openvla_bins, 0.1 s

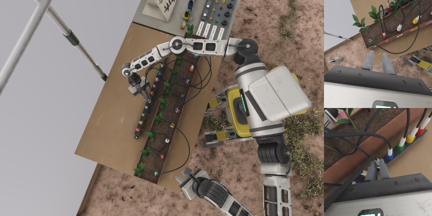R -82 -56 1093, 47 68 56, -76 64 -15, 11. L 82 289 793, -45 4 89, 77 -49 41, 24. Base. Camera 1135, 0 -20 -98

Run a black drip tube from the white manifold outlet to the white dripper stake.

128 127 123 126 129 127 0 128 128 128 128 128 128 55 128 128 128
